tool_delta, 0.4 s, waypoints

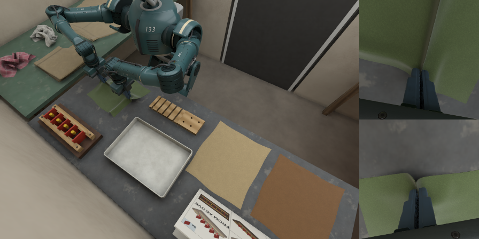R -461 737 685, 0 100 0, 57 0 82, 3. L -302 737 568, 0 100 0, 58 0 82, 2. Base. Camera 1576, -3 87 49, 100 4 0

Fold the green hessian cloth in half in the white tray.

R500500468500500500503 L500500468500500500498 B500500500
